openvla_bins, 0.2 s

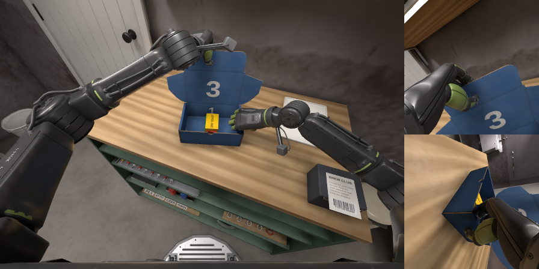R 151 -26 663, 0 11 99, -100 -6 1, 13, tips 16 35 122, 21 63 125, 4 64 125, -12 62 122, -27 64 109. L 29 -253 557, 28 15 95, -5 99 -14, 18, tips 15 -31 124, 21 -64 125, 4 -64 125, -13 -63 122, -28 -65 109. Base. Head 0 52. Camera 559, 0 -62 -79

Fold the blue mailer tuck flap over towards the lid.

128 129 129 128 128 128 0 130 141 121 127 121 125 128 124 126 128 127 128 128 128 128 128 129 129 128 128 128 31 128 127 128 128 129 128 128 130 128 128 130 128 128 130 128 128 128 128 128 128
